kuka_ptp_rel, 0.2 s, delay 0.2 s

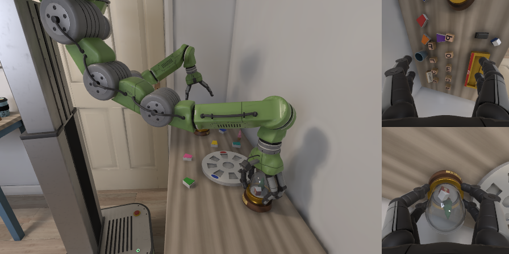R joints 30 27 28 43 138 122 2, 554 -465 896, 1 0 -100, -29 96 0, 57, tips 18 -36 146, 18 37 146, -18 37 146, -18 -36 146. L joints 0 -7 59 71 132 132 119, 567 197 1001, 31 0 -95, -93 22 -30, 126, tips 18 74 147, 18 -74 147, -18 -74 147, -18 74 147. Torso joints 765. Base. Camera 222 -845 1321, 25 87 -43, 96 -27 2

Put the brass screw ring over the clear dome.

R: PTP_REL {A1 0.06, A2 1.74, A3 -3.33, A4 1.80, A5 -0.40, A6 1.05, A7 22.11}
R: GRIP(41.5)
L: PTP_REL {A1 -0.02, A2 -1.21, A3 2.51, A4 -2.19, A5 0.98, A6 -1.51, A7 1.02}
